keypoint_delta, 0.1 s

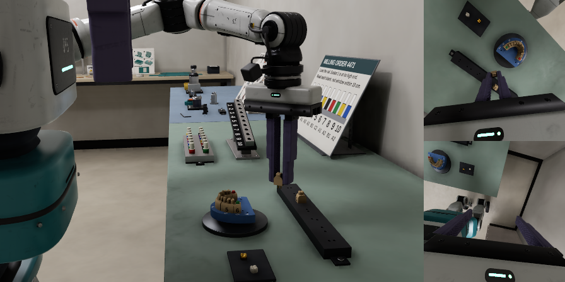R -78 14 352, 0 100 0, 17 0 -98, 128. L 124 244 739, 1 100 0, -79 1 61, 16. Base. Camera 336, 0 23 97, 100 2 0

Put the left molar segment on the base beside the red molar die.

R500500500500500500500499500 L480500510510500501486500499
